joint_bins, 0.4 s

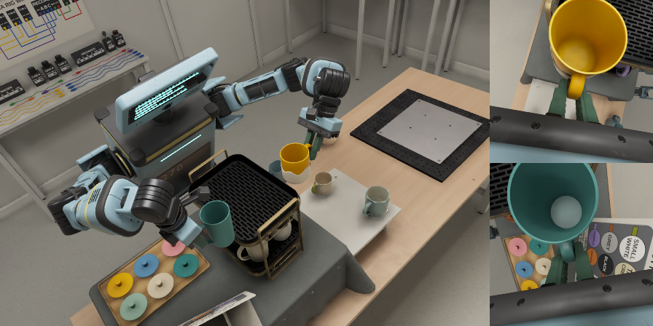R joints 144 27 -97 59 -57 103 -54, 564 -194 516, 0 25 -97, 100 2 1, 12. L joints 137 37 -88 67 -53 95 -50, 559 201 505, 1 -50 -87, -100 -3 0, 14. Torso joints 447. Base. Camera 1087 -344 1237, -61 38 -69, 65 74 -16

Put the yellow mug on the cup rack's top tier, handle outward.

129 107 126 125 135 118 142 1 128 108 128 130 129 114 145 1 128 128 128 128
